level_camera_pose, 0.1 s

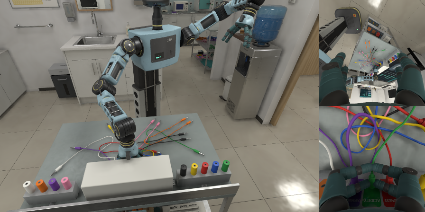R -137 688 517, 0 100 -4, 99 0 13, 0, tips 19 -5 109, 19 7 109, -19 10 107, -19 -10 107. L 408 267 981, -33 91 -24, 57 0 -82, 112, tips 19 66 131, 19 -66 131, -19 -66 131, -19 66 131. Base. Camera 734, 0 57 82, 100 1 0
R466672379500600496599500513000t500500500i500500500m500500500r500500500 L602567495467591476557500418112t500500500i500500500m500500500r500500500 B500500500

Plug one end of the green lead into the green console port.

R466672378500600497599500513000t500504497i500493495m500495498r500505497 L602567494467591477557500418112
